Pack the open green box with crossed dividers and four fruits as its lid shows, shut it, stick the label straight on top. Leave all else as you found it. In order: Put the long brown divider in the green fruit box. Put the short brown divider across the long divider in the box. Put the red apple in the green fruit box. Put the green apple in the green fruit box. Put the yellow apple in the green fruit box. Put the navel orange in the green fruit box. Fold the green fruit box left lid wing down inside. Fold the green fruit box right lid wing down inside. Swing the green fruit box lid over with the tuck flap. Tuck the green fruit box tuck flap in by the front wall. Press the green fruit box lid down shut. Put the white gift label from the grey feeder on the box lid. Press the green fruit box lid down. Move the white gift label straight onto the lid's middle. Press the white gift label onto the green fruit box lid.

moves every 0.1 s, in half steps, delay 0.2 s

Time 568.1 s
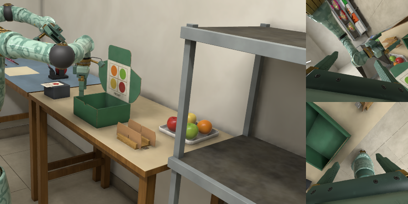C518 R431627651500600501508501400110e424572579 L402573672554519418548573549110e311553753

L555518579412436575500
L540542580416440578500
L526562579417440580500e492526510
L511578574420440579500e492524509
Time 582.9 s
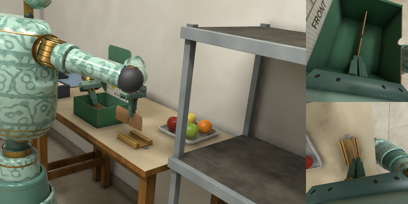C518 R490637620501600500428501431002e490580548 L436660707534585459423500436002e348603740

R450492591502446501500
R448494590502446501500
R450496591502446501500
R451496594502446501500
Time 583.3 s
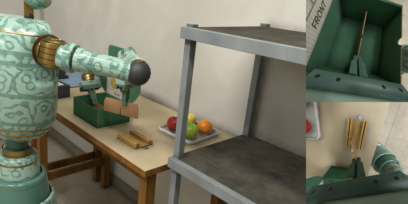C518 R480633639500600500459500409002e496579568 L436660707534585459423500436002e348603740

R449498593502446501500
R451500594502448501500
R453502595502448501500
R453502595502448501500e462500593
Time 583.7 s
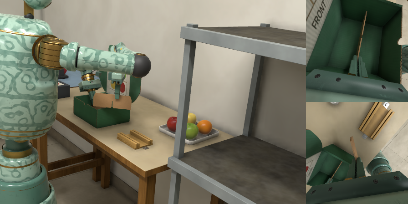C518 R469632659500600499499499400002e495577592 L436660707534585459423500436002e348603740

R453504595503450499500
R452504592503452499500
R455504587502454501500
R467504569502464501500
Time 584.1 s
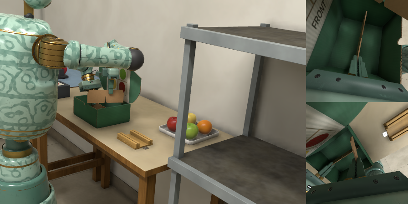C518 R459633680500600499538499408002e486576614 L436660707534585459423500436002e348603740

R479502546502476501500
R491500520502488501500
R497500505
hold
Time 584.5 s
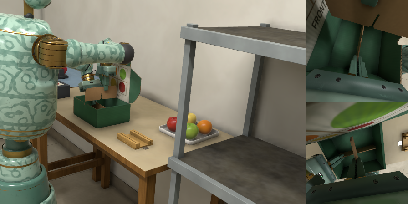C518 R451634696500600499562499422002e477574628 L436660707534585459423500436002e348603740

hold
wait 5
R503500499
hold
hold
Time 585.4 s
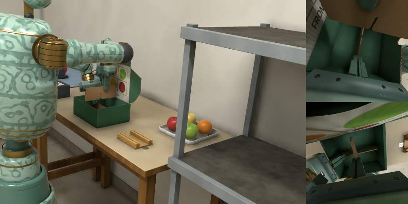C518 R451634696500600500563500422002e476574629 L436660707534585459423500436002e348603740

hold
R506506501
R515514501501498498500
R515522501
R511526501
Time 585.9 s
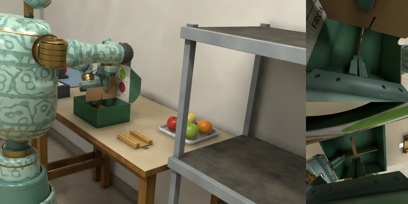C518 R452635696500600500563500423002e476574629 L436660707534585459423500436002e348603740

R506534501
R502538501
R500536500
R498530499
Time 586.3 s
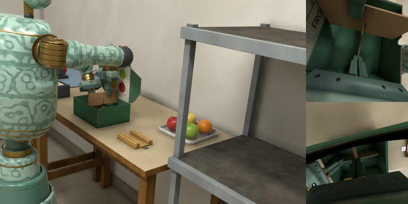C518 R454642697500600500564500423002e476578628 L436660707534585459423500436002e348603740

R497526501
R496522503
R495518504
R494514506
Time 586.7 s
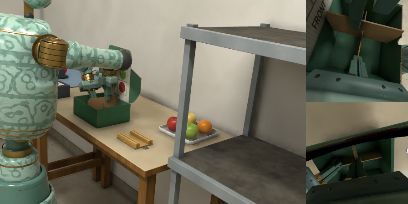C518 R454648697500600500564500423002e475582629 L436660707534585459423500436002e348603740

R494518506e492520502
R498526504
R500532500
R501536498
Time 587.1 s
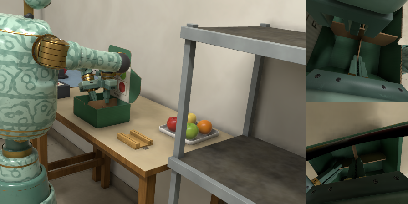C518 R453653698500600500564500423002e473585630 L436660707534585459423500436002e348603740

R500548496500500500500 L499502497
R501538498
R501516498
hold
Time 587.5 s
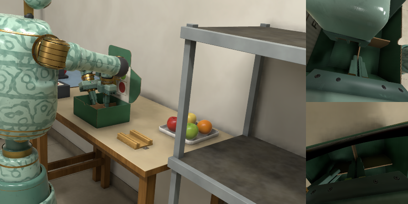C518 R453659699500600500564500423002e472589630 L436660707534585459423500436002e348603740

hold
R502500501500500500500 L502500501
hold
L500500500
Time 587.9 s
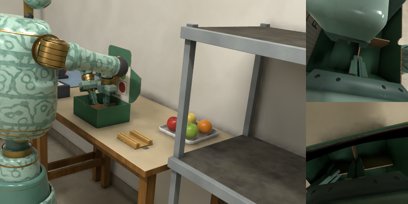C518 R453659699500600501564500423002e472590630 L436660707534585459423500436002e348603740

hold
R498500499500500500516 L498500499500500500516
hold
hold
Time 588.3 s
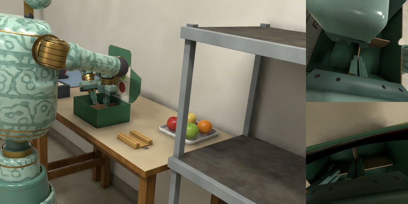C518 R453659699500600501564500423002e472589630 L437660707534585459423500436002e348603740

hold
hold
R501488498 L495488504
R500472496 L490472510
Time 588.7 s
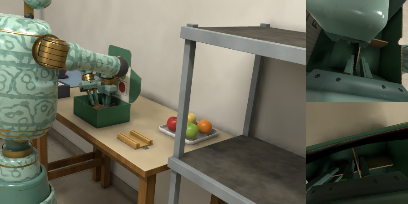C518 R453659699500600501564500423018e472589630 L436660707534585459423500436018e348603740

R499450497 L483454518
R501430498500500500504 L479440522
R506432476500506500500 L472436526502498501500
R513448443498514499506 L468438526502490505504
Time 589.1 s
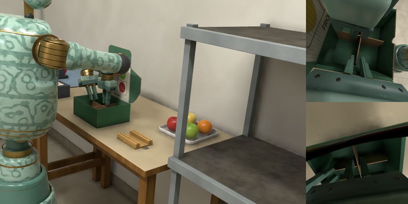C518 R453653698500600501564500423018e473586630 L435655709534585459423500436018e345600742

R518468417500520500500 L455444523501478510500
R524482399500524500506e559500414 L440450522502464517503
R526488391500526500500e555506405 L432456520504456523500
R526490391500526500506e548502401 L433462518505454523503
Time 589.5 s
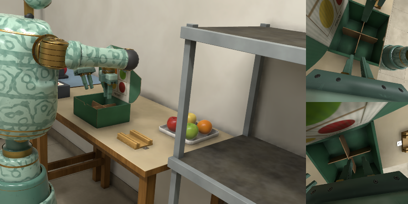C518 R456641685501600501555501416034e482579620 L425640716534587465432497427025e337591745

R527492389498526499500e540500399 L433464518505454523500
R527492389498526499506 L430464519504452523504
R525490388500526500500 L429464518504452523500
R525490388500526500506 L427464517504454525503
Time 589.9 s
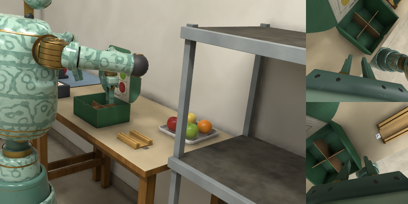C518 R462639661502600502538501407046e493579598 L410631720529594480462492408032e326581746

R525492388498526499500 L430464516504454525500
R527492389497526501505 L430464516505452523503
R526490391498526499500 L427464517505452523500
R525490393498526499503 L427464517505452523500
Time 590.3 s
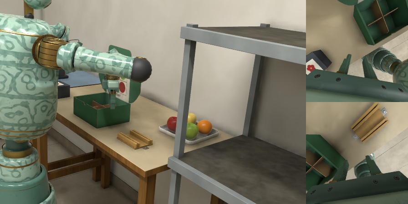C518 R467637637502600503519502402057e496578573 L395623724517598492499492400038e316574744

R520492410500522500500 L438468514505460521500
R515494435500516500500 L454476509502470517500
R509498464 L474486506500482512500
L491496504502492505503
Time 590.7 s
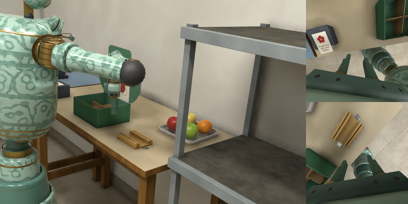C518 R471635616503600503502503400060e491575547 L381616728504600500532498405038e309569741

hold
L498500499
hold
hold
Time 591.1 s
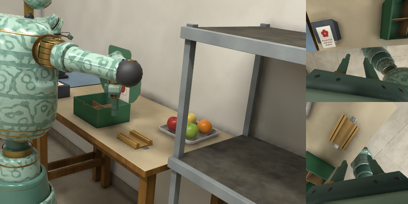C518 R472635613503600502500502400060e488574542 L379615728500600501537500407041e308569741

hold
B501500501
B505500504
B511500508
B517500513
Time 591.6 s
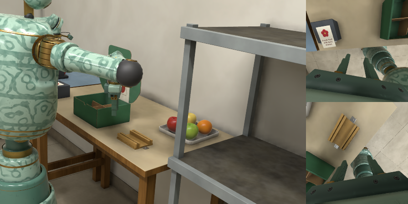C518 R472635614503600502500502400060e489574542 L378615728500600501537500407041e308569741

B521500516
B524500519
B525501519
B524501518
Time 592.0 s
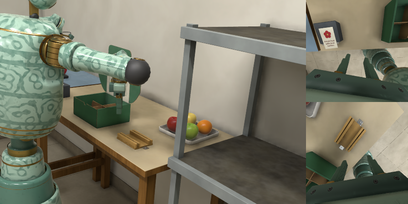C518 R477635622503600502504502400060e496574551 L379615733500600501540500409041e309569743

B521500516
R499498497500502500500 B516500513
R499498497 L499498497 B509500508
hold
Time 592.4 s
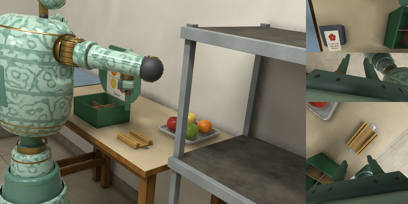C518 R484635635503600502509502400060e507574565 L381615741500600500546500411041e309569746

hold
hold
hold
hold
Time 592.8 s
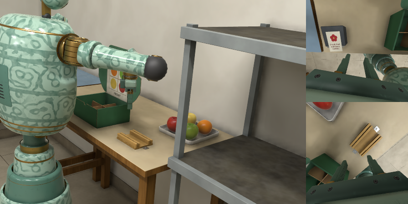C518 R486635638503600502510502401060e510574569 L381615742500600500547500412041e310569747

hold
R515502506500500500503
R537508516500500500508
R561512528
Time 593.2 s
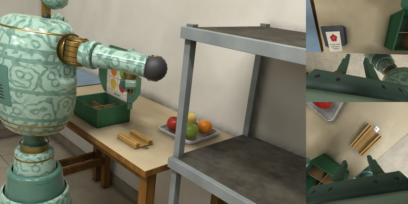C518 R486635638503600503510502401060e510574569 L381615742500600500547500412041e309569747

R577516537500498500505
R586518541
R591518541500500497506
R591518541500500497500
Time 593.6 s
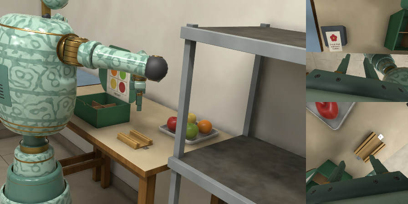C518 R496637642502600502510502401073e511575571 L381615742500600501547500412041e309569747

R591518541501498498506
R591518541
R591518541501500498505
R588518542
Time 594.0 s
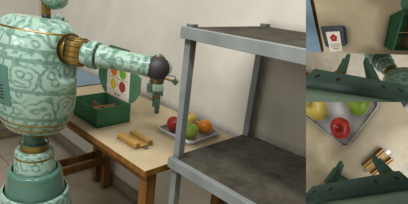C518 R518641652503600502511502401085e513576580 L381615742500600501547500412041e309569747

R582516540500498497500
R563512529
R541508519
R521504508
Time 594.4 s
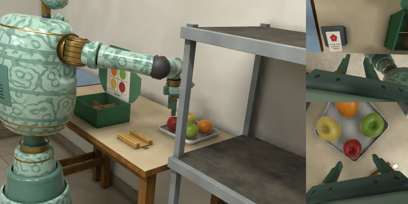C518 R538645661503600502512501401090e514578593 L381615742500600501547500412041e309569747

R506500502500500500503
R500498500
hold
hold
